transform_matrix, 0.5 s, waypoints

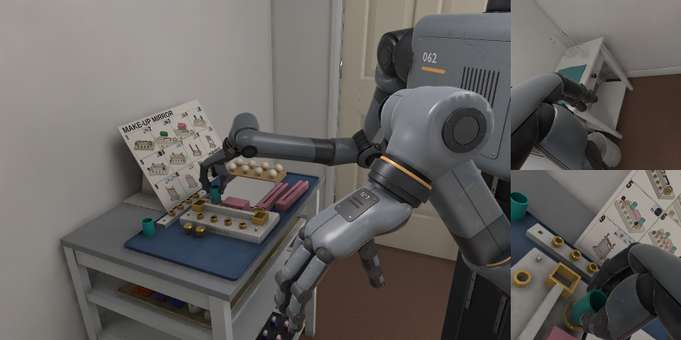R 476 -501 863, 1 0 -100, 74 -68 0, 23, tips 17 28 123, 25 68 124, 6 67 124, -14 43 57. L 453 203 1042, 0 0 -100, -100 0 0, 96, tips 17 13 122, 29 -106 123, 6 -107 125, -18 -107 121. Camera 627 522 1346, -24 -89 -38, -96 28 -4
right matrix: 0.676 0.737 0.008 0.476 0.737 -0.676 0.002 -0.501 0.007 0.004 -1.000 0.863; gripper: 0.023; thumb: 0.017 0.028 0.123; index: 0.025 0.068 0.124; middle: 0.006 0.067 0.124; ring: -0.014 0.043 0.057
left matrix: 0.000 -1.000 0.000 0.453 -1.000 0.000 0.001 0.203 -0.001 0.000 -1.000 1.042; gripper: 0.096; thumb: 0.017 0.013 0.122; index: 0.029 -0.106 0.123; middle: 0.006 -0.107 0.125; ring: -0.018 -0.107 0.121

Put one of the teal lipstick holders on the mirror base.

right matrix: 0.675 0.737 0.031 0.475 0.737 -0.676 0.007 -0.500 0.026 0.017 -1.000 0.853; gripper: 0.007; thumb: 0.021 0.053 0.114; index: 0.024 0.054 0.120; middle: 0.006 0.054 0.119; ring: -0.013 0.043 0.056
left matrix: 0.001 -1.000 0.000 0.453 -1.000 -0.001 0.000 0.203 0.000 0.000 -1.000 1.042
